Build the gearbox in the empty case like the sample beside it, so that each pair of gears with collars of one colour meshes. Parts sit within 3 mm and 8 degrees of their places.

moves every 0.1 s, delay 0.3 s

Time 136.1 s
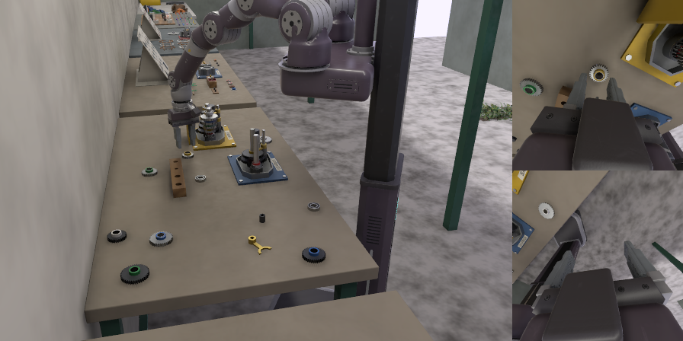C525 R541587706500600500533500594094e551470671 L438652626500600500589500545040e477548591

L503510500
L502514500
L501514500
L501509499
L500504499
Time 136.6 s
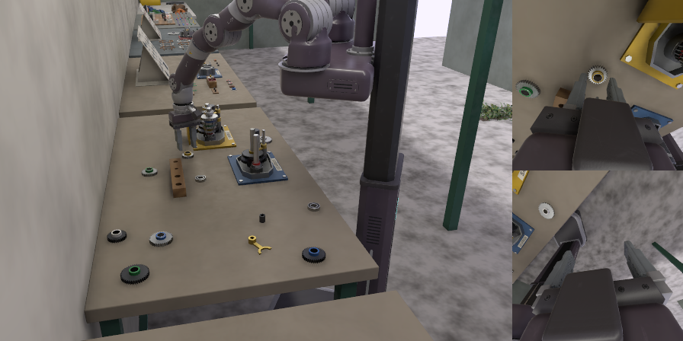C525 R541587706500600500533500594094e551470671 L439654626500600500589500545040e477550592

hold
L501500498
L501499499500500500460
hold
hold
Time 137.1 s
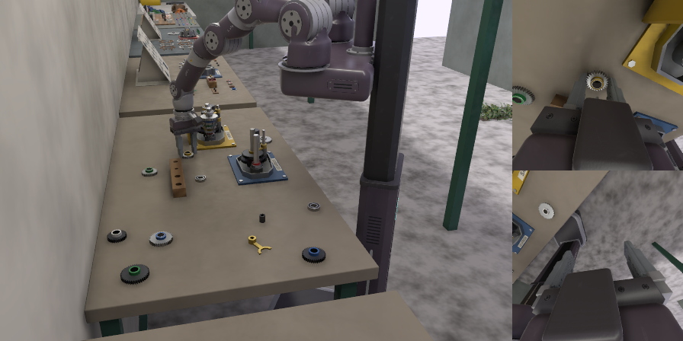C525 R541587706500600500533500594094e551470671 L439659627500600500589500545040e477555592

hold
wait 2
L500492499
L501484498
L507474494500502500500
L515466490500504500500
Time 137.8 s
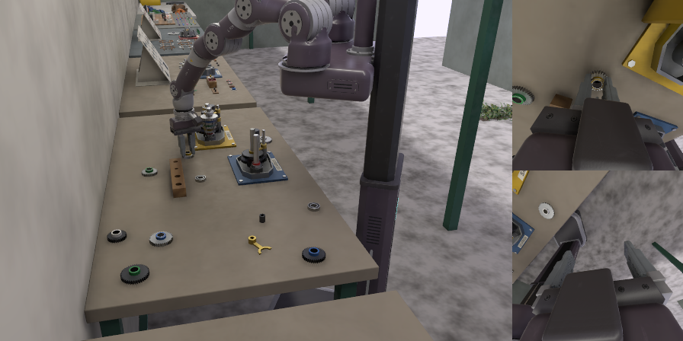C525 R541587706500600500533500594094e551470671 L439659627500600500589500545024e477556592

L524464484500507500500
L531466479499509499500
L535469476499510499500
L537473475499511499500
L538475474499512499500
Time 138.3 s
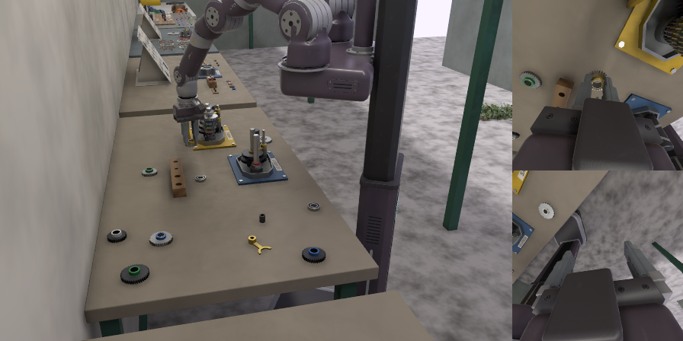C525 R541587706500600500533500594094e551470671 L444645623499600501592501540024e480537590

L539476474500512499500e524468485
L539478474500512499500
L540479473499512499500
L540480473499512499500
L541481472499513499500
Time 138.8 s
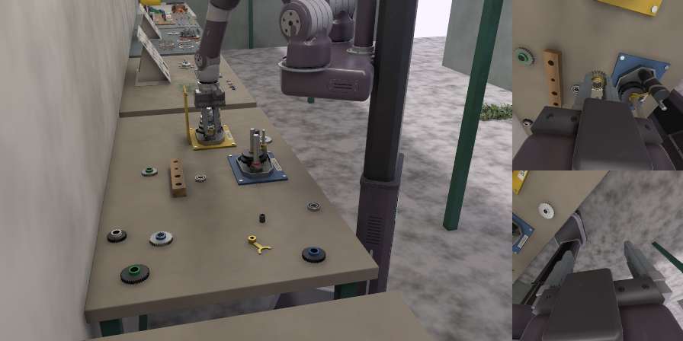C525 R541587706500600500533500594094e551470671 L464631611499600501598501520024e491514584

L541483472499513499500
L541486472500512499500
Re500501500 L536493475500511499500e514485494
L529501480499509499500e507492502
L518507487499506499500e503501505
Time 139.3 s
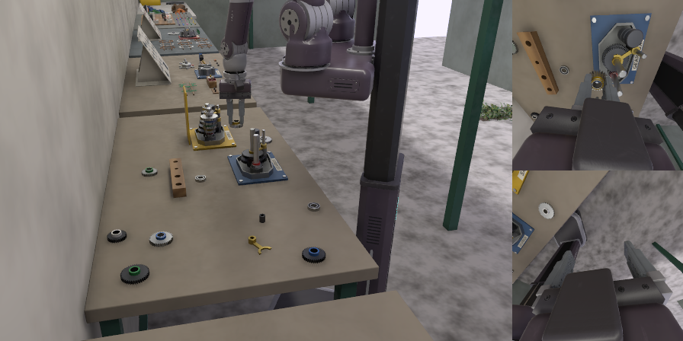C525 R541587706500600500533500594094e551470672 L486620597499600500600501497024e504499575

L509509493e499506505
L503506497
hold
hold
L501505498
